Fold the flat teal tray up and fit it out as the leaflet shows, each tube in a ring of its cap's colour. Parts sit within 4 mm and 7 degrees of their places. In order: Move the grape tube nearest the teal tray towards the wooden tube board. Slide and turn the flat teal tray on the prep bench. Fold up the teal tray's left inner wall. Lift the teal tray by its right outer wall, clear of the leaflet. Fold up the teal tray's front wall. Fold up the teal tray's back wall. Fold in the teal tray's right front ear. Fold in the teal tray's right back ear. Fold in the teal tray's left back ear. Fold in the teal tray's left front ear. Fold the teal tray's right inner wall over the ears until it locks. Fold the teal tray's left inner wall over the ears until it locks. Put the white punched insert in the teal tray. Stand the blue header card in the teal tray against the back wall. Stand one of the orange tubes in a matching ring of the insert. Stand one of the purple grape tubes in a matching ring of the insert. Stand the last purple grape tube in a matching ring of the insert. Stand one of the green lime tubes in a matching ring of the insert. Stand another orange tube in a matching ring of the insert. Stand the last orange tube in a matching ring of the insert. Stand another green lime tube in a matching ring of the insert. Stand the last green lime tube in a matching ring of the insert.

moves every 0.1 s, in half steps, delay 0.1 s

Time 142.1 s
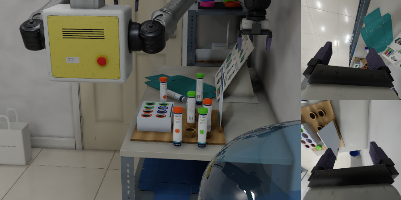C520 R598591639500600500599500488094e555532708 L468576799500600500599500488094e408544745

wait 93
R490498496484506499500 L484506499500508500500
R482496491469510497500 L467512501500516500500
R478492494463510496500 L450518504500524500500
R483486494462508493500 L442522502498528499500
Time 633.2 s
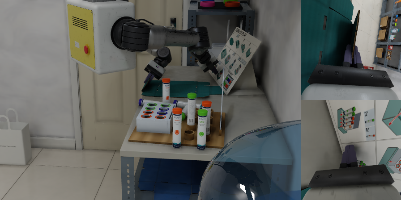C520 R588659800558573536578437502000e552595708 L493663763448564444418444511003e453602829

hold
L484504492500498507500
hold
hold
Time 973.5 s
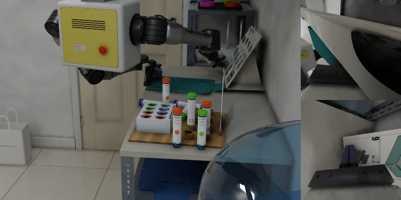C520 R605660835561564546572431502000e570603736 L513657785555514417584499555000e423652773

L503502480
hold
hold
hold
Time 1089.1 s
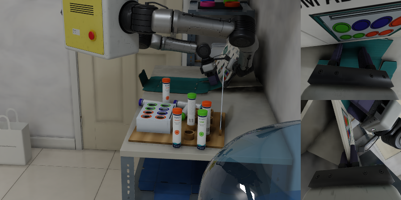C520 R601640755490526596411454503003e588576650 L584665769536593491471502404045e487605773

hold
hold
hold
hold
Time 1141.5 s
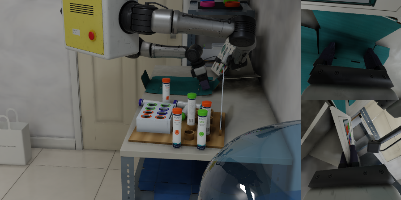C520 R597635760494529595411456508003e588575649 L570665756536593501492504400080e475618779

hold
hold
R500502500
L500504500
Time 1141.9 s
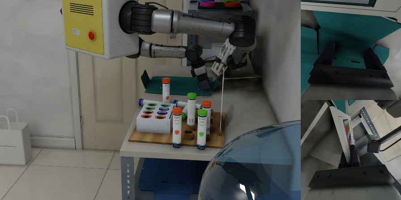C520 R597635760494529595411456508003e588576649 L570665756536593501492504400080e475618779

R502502501 L500506500
R503504499
L501506498
L501508498
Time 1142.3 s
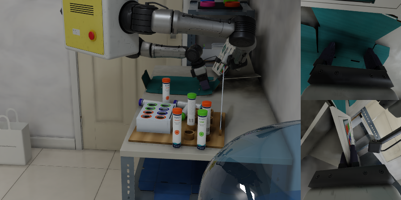C520 R597636760495529595411456509003e588576649 L570665756536593501492504400080e475618779

R497504498
L501510498
R496504500
L499512497
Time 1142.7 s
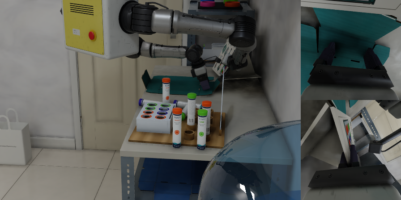C520 R598636760496530595410457509003e588576649 L570665756536593502493505400080e476618778

hold
L499514497
R496504500
L499514497
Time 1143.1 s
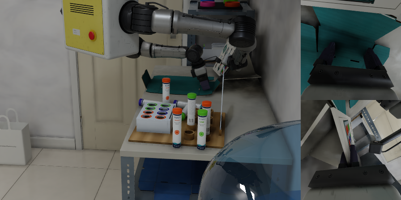C520 R598636760496530595410457510003e588577649 L570665756536593503493506400080e476618778

L502514497
hold
R489504498502496501500 L500516496
hold
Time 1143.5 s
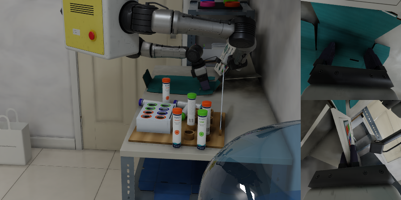C520 R598636760497530595410457510003e588577649 L571665756536593503493506400080e476618778

R488504500
hold
hold
R491502499
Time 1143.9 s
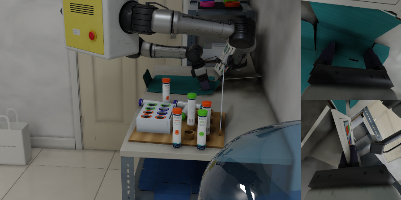C520 R598636761497530595410457511003e588577649 L570665756536593503493506400080e476618778

hold
R490502501
hold
R490502501
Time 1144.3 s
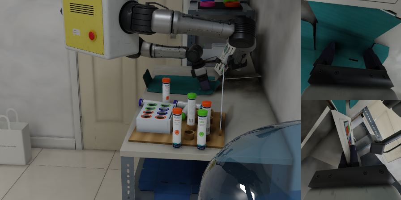C520 R598636761497530595410457510003e588577650 L570665756536593503493506400080e476618778

hold
R490504501
hold
R490504501
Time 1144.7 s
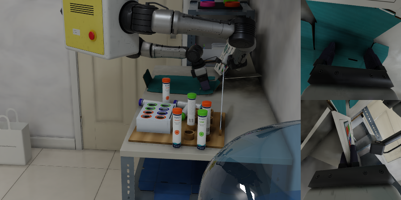C520 R598636762497530595410458510003e588577650 L571665756536593503493506400079e476618778

R490504501
R489502503
R491502504
R491502504
